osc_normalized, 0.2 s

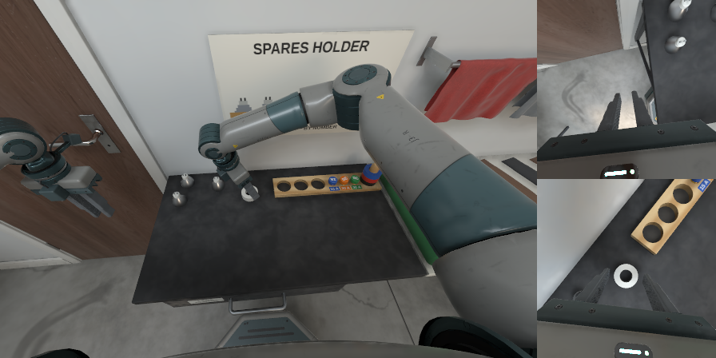R 577 36 845, 16 -27 -95, -86 -51 0, 78. L 467 446 913, 1 -1 -100, -4 -100 1, 26. Base. Head -4 50. Camera 132 -2 1422, 64 -5 -77, -7 -100 0

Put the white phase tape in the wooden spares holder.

[-0.001, 0.000, -0.006, 0.000, 0.000, 0.000, -0.21, 0.000, 0.000, 0.000, 0.000, 0.000, 0.000, 0.60, 0.000, 0.000, 0.000, 0.000, 0.000]
